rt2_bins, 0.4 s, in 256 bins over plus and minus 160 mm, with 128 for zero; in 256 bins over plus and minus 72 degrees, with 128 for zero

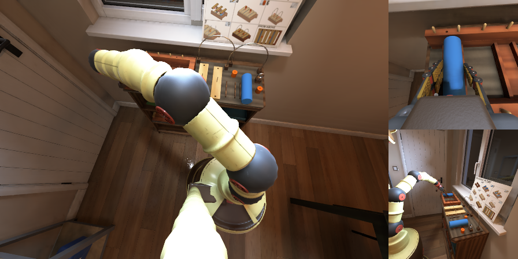R 565 576 63, 65 -1 -76, -3 -100 -1, 55. Base. Camera 30 203 627, 36 4 -93, 12 -99 0

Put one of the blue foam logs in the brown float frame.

0 128 128 128 128 128 128 126 128 128 128
